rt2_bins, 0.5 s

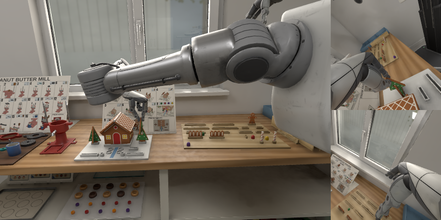R 539 -53 1395, 17 28 -94, 98 4 19, 104, tips 9 -10 133, 25 112 135, 7 113 135, -11 113 131. L 583 455 991, -2 -10 -99, 7 99 -10, 0, tips 17 -40 134, 20 -57 136, 7 -49 68, -11 -46 60. Base. Camera -309 477 1281, 95 -15 -27, -16 -99 -2

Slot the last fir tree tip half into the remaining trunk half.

0 128 128 128 128 128 128 0 128 128 128 128 128 128 128 128 128 128 128 128 128 127 128 128 128 130 254 128 128 128 128 128 128 128 128 128 128 128 128 128 128 128
